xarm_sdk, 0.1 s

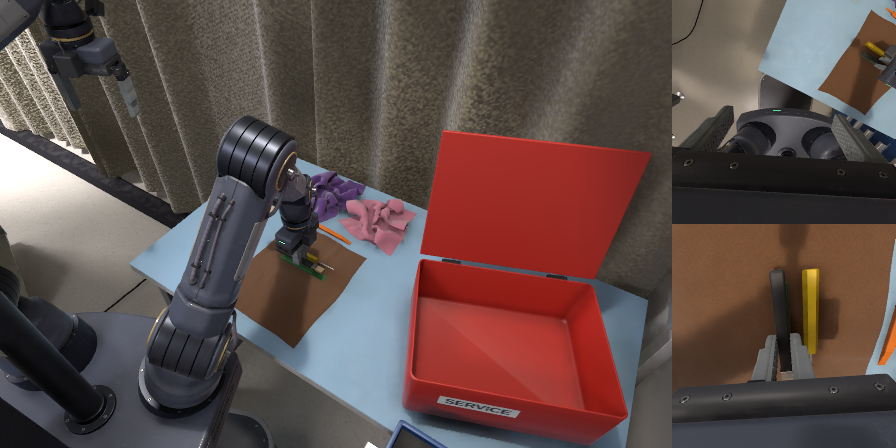R 411 -293 42, 0 0 -100, 93 -38 0, 13. L 374 49 450, 0 0 -100, 0 -100 0, 110. Base. Camera -248 -506 868, 69 13 -72, 18 -98 0
right.set_servo_cartesian([411.3, -292.9, 42.1, -179.9, 0.1, 67.8])
right.set_gripper_position(104)
left.set_servo_cartesian([373.9, 48.6, 450.0, -179.9, 0.1, 0.0])
left.set_gripper_position(850)
base.move(0.0, 0.0, 0.0)

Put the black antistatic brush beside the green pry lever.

right.set_servo_cartesian([411.2, -293.1, 35.2, -179.9, 0.1, 68.3])
right.set_gripper_position(72)
left.set_servo_cartesian([374.1, 48.5, 450.0, -180.0, 0.2, 0.0])
base.move(0.2, -0.2, 0.0)
